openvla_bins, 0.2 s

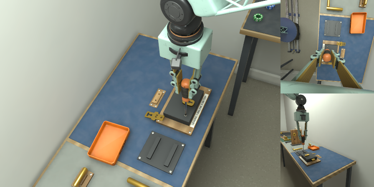R 144 -17 930, 13 57 81, -85 -35 38, 32. Camera 990, -13 -56 -82

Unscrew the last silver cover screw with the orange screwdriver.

128 128 128 121 93 76 2
